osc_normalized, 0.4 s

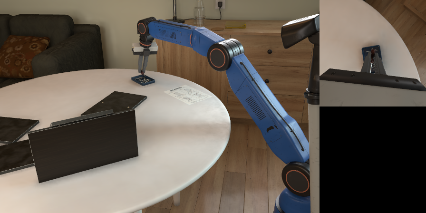R 1232 137 799, 33 3 -94, -22 -97 -10, 13. Camera -438 981 1457, 79 -45 -43, -51 -86 -4

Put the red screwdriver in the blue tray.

[0.026, -0.014, -0.058, -0.001, -0.005, 0.017, 0.87]
